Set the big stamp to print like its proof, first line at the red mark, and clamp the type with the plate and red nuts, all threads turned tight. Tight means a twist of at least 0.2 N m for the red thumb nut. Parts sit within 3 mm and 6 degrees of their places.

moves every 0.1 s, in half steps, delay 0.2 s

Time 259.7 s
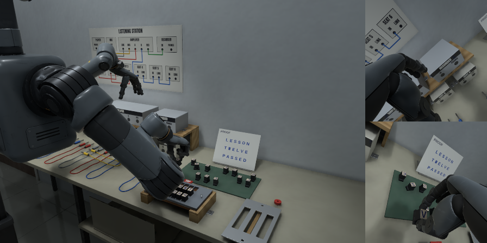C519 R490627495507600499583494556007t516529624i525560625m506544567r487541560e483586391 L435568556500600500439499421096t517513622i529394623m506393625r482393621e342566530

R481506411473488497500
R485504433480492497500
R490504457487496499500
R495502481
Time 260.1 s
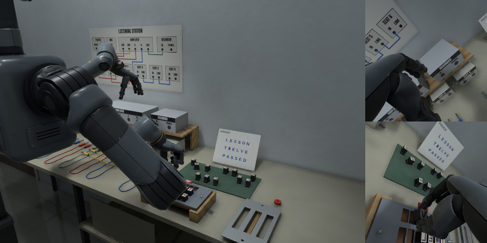C519 R486627475510598482578503562007t516529624i525560625m506544567r487541560e484582380 L435569556500600500439499421096t517513622i529394623m506393625r482393621e342566530

hold
R500502500498500501500
hold
R500502500
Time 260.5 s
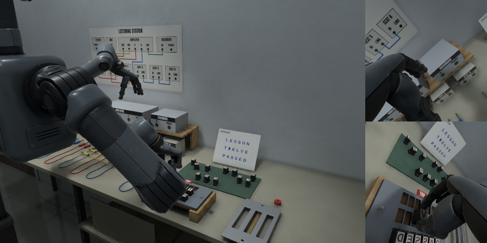C519 R485628471511597478578506563007t516529624i525560625m506544567r487541560e484582379 L435569557500600500439499421096t517513622i529394623m506393625r482393621e342566530

R501514502499502503500
R501528502
R501528502499502503500
R500522500
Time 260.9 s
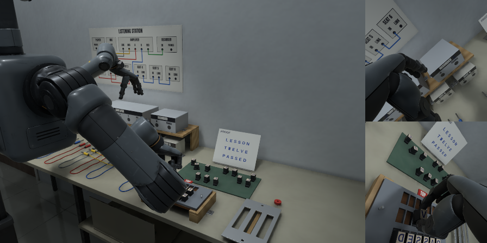C519 R485630471510597477578507562007t516529624i525560625m506544567r487541560e483583379 L435568556500600500439499421096t517513622i529394623m506393625r482393621e342566530

R500514500
R500508500
R499504503
R498502505503500501500
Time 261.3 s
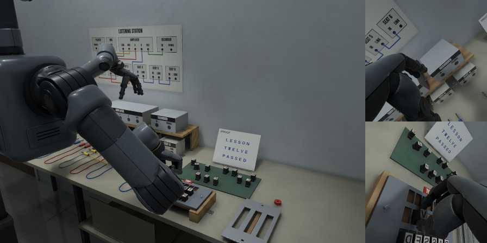C519 R485634472509597476578508562007t516529624i525560625m506544567r487541560e482584379 L435569557500600500439499421096t517513622i529394623m506393625r482393621e342566530

R499504498515500505500e503488473
R505506490528500511500
R507510484531500514500
R506510487527500513500
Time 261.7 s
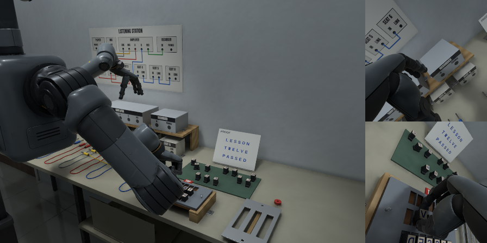C519 R485635472506598483578506562007t516529624i525560625m506544567r487541560e482581374 L435569557500600500439499421096t517513622i529394623m506393625r482393621e342566530

R503506492516500509500
hold
hold
R500500500
